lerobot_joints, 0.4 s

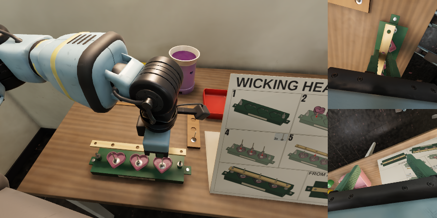R joints 56 119 5 123 130 -100 31, 302 -407 310, 0 0 -100, 0 100 0, 110. L joints 124 30 -92 122 -89 88 12, 398 84 83, 1 0 -100, -99 -17 -1, 17. Torso joints 345. Base. Head 16 48. Camera 211 22 454, 64 18 -74, 27 -96 0
{"right_j1.pos": 56.4, "right_j2.pos": 118.7, "right_j3.pos": 4.8, "right_j4.pos": 123.0, "right_j5.pos": 129.8, "right_j6.pos": -99.8, "right_j7.pos": 31.3, "right_grip.pos": 100, "left_j1.pos": 124.3, "left_j2.pos": 30.0, "left_j3.pos": -92.1, "left_j4.pos": 122.2, "left_j5.pos": -88.9, "left_j6.pos": 88.1, "left_j7.pos": 12.1, "left_grip.pos": 16, "t1.pos": 344.7, "forward.pos": 0.0, "left.pos": 0.0, "turn_left.pos": 0.0, "pan.pos": 15.9, "tilt.pos": 48.0}

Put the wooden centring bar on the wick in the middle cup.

{"right_j1.pos": 56.4, "right_j2.pos": 118.7, "right_j3.pos": 4.8, "right_j4.pos": 123.0, "right_j5.pos": 129.8, "right_j6.pos": -99.8, "right_j7.pos": 31.3, "right_grip.pos": 100, "left_j1.pos": 124.1, "left_j2.pos": 29.7, "left_j3.pos": -92.2, "left_j4.pos": 124.0, "left_j5.pos": -89.1, "left_j6.pos": 88.0, "left_j7.pos": 14.2, "left_grip.pos": 0, "t1.pos": 344.7, "forward.pos": 0.2, "left.pos": 0.0, "turn_left.pos": 0.0, "pan.pos": 15.8, "tilt.pos": 48.0}
